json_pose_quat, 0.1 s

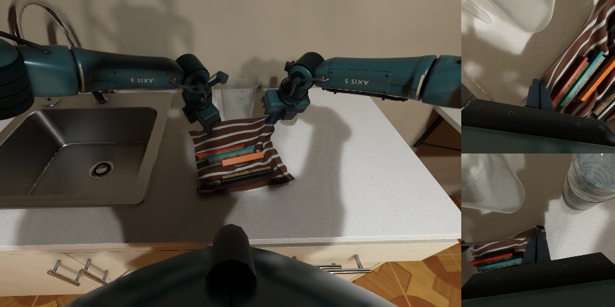R 623 -124 983, 35 18 -92, 22 -97 -10, 2. L 595 69 976, 28 -7 -96, -80 -57 -19, 2. Base. Head 0 48. Camera 108 0 1403, 67 0 -74, 0 -100 0
{"right": {"position": [0.623, -0.124, 0.983], "rotation": [0.071, -0.975, -0.100, -0.186], "gripper": 0.002}, "left": {"position": [0.595, 0.069, 0.976], "rotation": [0.035, -0.874, 0.464, -0.139], "gripper": 0.002}, "base": [0.000, 0.000, 0.000], "head": [0.002, 0.838]}

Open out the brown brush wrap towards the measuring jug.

{"right": {"position": [0.624, -0.125, 0.981], "gripper": 0.003}, "left": {"position": [0.597, 0.069, 0.974], "rotation": [0.033, -0.875, 0.464, -0.136], "gripper": 0.003}, "head": [0.002, 0.836]}
